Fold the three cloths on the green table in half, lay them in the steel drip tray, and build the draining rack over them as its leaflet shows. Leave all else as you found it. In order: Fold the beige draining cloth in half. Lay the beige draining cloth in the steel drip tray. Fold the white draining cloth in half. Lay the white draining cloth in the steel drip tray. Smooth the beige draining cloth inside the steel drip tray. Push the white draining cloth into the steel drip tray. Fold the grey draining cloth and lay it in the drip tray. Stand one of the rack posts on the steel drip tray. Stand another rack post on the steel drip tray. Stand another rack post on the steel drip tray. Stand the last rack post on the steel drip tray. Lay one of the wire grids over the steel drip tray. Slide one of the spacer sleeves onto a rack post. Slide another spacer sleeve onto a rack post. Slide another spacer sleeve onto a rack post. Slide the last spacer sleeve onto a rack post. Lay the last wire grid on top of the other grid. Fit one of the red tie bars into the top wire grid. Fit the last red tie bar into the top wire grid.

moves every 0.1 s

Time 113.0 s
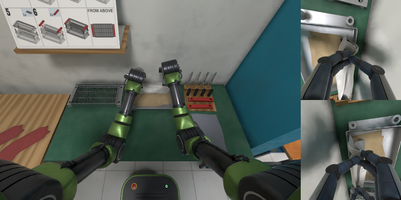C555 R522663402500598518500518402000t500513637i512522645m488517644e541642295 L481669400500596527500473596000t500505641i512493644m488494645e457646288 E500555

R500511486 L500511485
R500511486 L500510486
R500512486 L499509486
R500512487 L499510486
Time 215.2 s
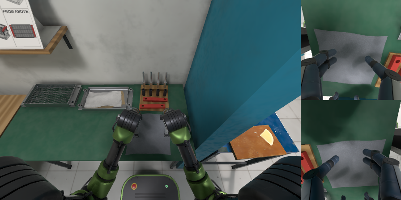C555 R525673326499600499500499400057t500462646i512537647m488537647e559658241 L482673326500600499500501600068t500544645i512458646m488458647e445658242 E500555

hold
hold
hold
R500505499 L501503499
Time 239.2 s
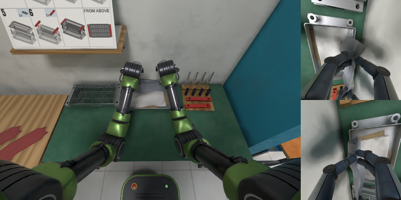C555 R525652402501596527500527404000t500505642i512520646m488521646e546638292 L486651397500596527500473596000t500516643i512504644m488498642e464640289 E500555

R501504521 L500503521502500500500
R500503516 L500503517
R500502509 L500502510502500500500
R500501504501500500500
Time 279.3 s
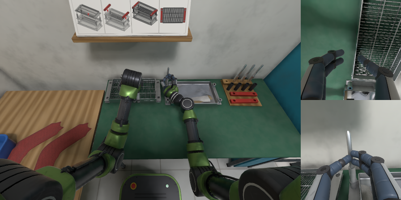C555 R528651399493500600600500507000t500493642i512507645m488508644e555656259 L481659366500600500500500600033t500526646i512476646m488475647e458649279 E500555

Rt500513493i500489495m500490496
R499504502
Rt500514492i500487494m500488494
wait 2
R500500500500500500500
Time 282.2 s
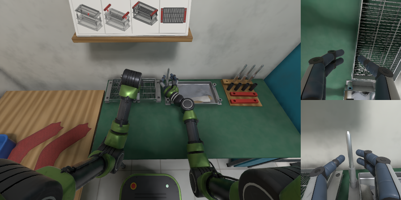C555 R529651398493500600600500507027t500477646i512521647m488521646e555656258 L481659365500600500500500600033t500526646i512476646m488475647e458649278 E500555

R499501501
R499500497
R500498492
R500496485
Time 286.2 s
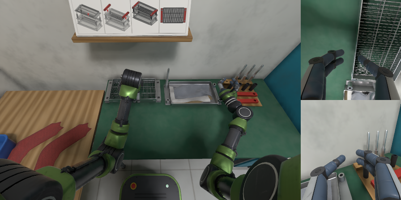C555 R620647388535500594594500465025t500478646i512521647m488521646e567655257 L481659365500600500500500600033t500526646i512476646m488475647e458649278 E500555

R551502517500508500500
R548503518500507500500
R542502519500507500500
R536501519500506500500
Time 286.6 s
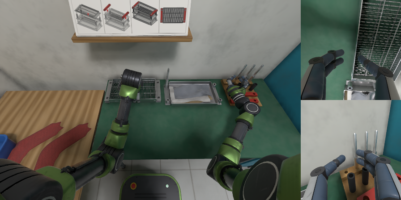C555 R636648394543500590590500457025t500478646i512521647m488521646e575652267 L481659365500600500500500600033t500526646i512476646m488475647e458649278 E500555

R527500523
R520499527
R514499527
R511499525
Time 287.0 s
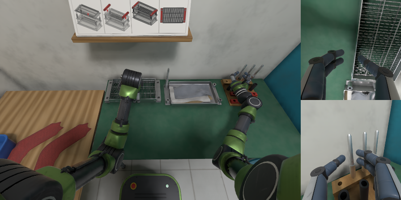C555 R644649403545500589589500455025t500478646i512521647m488521646e581647275 L481659365500600500500500600033t500526646i512476646m488475647e458649278 E500555

R509499519
R507498515
R504498508
R502498504
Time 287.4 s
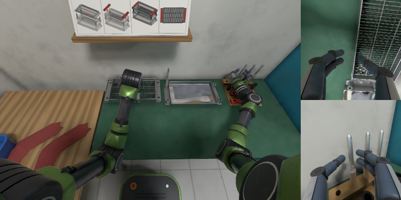C556 R646648408545500589589500455025t500478646i512521647m488521646e585644281 L481659365500600500500500600033t500526646i512476646m488475647e458649278 E500555

hold
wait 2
Rt500505500i500495500m500496500
Rt500506500
Rt500506500i500494500m500495500
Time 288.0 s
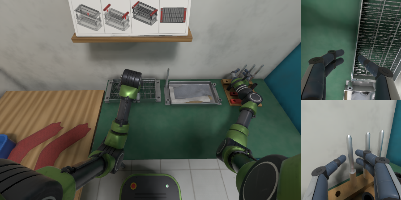C555 R646648409545500589589500455020t500481646i512518647m488518646e585644281 L481659365500600500500500600033t500526646i512476646m488475647e458649278 E500555

Rt500506500i500494500m500495500
Rt500506500i500494500m500495500
Rt500506500i500494500m500495500
Rt500501500i500497500m500495500
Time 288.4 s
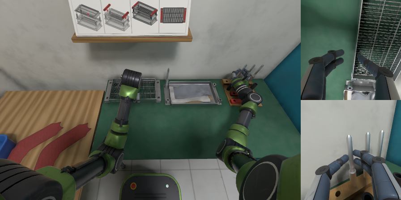C555 R646648409545500589589500455009t500487646i512513647m488514647e585644281 L481659365500600500500500600033t500526646i512476646m488475647e458649278 E500555

Rt500502499i500498499m500499500
Rt500511495i500492496m500494497
Rt500520490i500486493m500488494
Rt500525487i500481491m500483492
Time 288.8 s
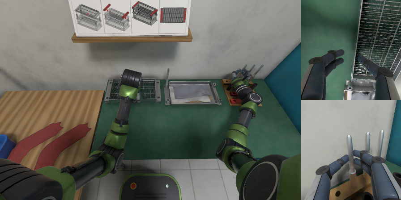C555 R646648409545500589589500455005t500489645i512511646m488512646e585644281 L481659365500600500500500600033t500526646i512476646m488475647e458649278 E500555

Rt500523488
hold
Rt500521489
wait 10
R499498499
hold
hold
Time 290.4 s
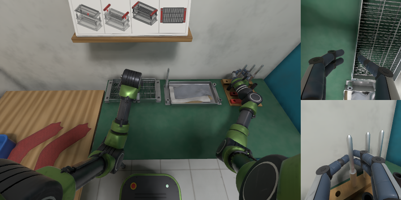C555 R646648409545500589589500455005t500490645i512511646m488512646e585644281 L481659365500600500500500600033t500526646i512476646m488475647e458649278 E500555

R499493499
R499487499
R499479499
R498473499
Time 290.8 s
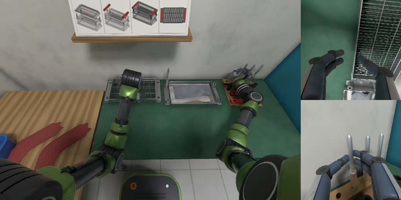C556 R646646408545500589589500455005t500490645i512511646m488512646e585644281 L481659365500600500500500600033t500526646i512476646m488475647e458649278 E500555

R494472498
R488474497500499500500
R474480494500498499500
R461486492500496499500
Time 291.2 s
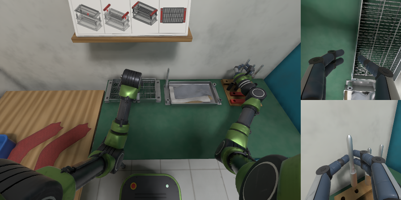C556 R643637408544500590590500456005t500490645i512511646m488512646e583645280 L481659365500600500500500600033t500526646i512476646m488475647e458649278 E500555

R451492489500495499500
R447497487501494500500
R445500487501494500500m500483492
R446502487500493500500
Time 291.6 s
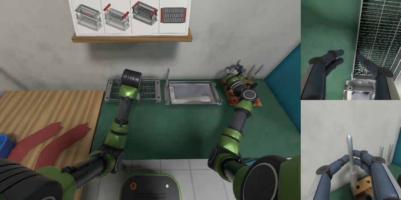C555 R626636404538500592592500462005t500490645i512511646m488512646e576650273 L481659365500600500500500600033t500526646i512476646m488475647e458649278 E500555

R452503488500493500500
R460505489500494500500
R472506492501495500500
R483506495501495500500
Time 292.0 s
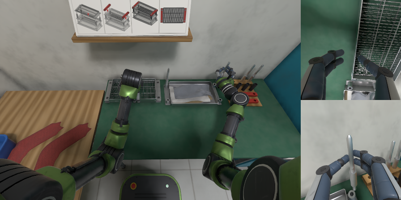C555 R612638401532500595595500468005t500490645i512511646m488512646e570653267 L481659365500600500500500600033t500526646i512476646m488475647e458649278 E500555

R492509498
R497511499
R498509499
hold
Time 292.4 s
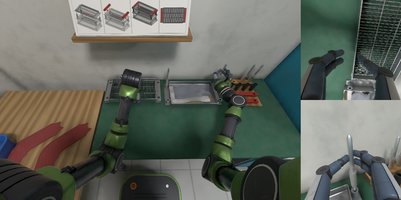C555 R610641401529500596596500471005t500490645i512511646m488512646e569653266 L481659365500600500500500600033t500526646i512476646m488475647e458649278 E500555

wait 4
R500499499
hold
R500500499
hold
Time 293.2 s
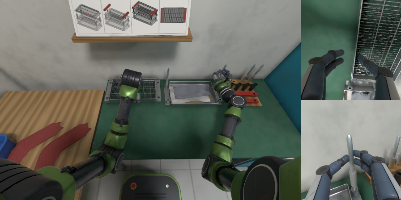C555 R610642401529500596596500471005t500490645i512511646m488512646e569653266 L481659365500600500500500600033t500526646i512476646m488475647e458649278 E500555

R499501499
hold
R499501499
hold
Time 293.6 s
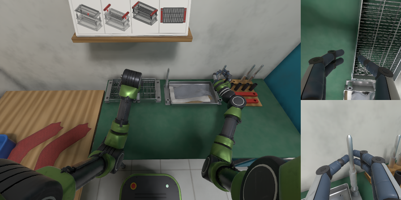C555 R610643401529500596596500471005t500490645i512511646m488512646e569653266 L481659365500600500500500600033t500526646i512476646m488475647e458649278 E500555

R499500499
R499500499
R499501499
R499502499
R499504499
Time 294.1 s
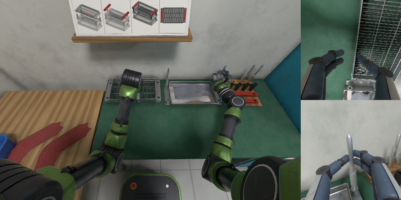C555 R610643401529500596596500471005t500490645i512511646m488512646e569653266 L481659365500600500500500600033t500526646i512476646m488475647e458649278 E500555

R499499499
Rt500520490i500481491m500482491
hold
hold
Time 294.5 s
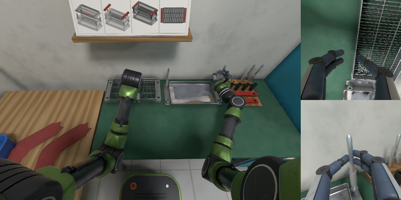C555 R610643401529500596596500471005t500489645i512511646m488511646e569653266 L481659365500600500500500600033t500526646i512476646m488475647e458649278 E500555

hold
hold
R499497499
R499496500
R500495500
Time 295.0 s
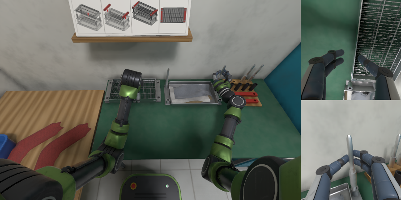C555 R610643401529500596596500471005t500489645i512511646m488511646e569653266 L481659365500600500500500600033t500526646i512476646m488475647e458649278 E500555

hold
hold
R500497500
hold
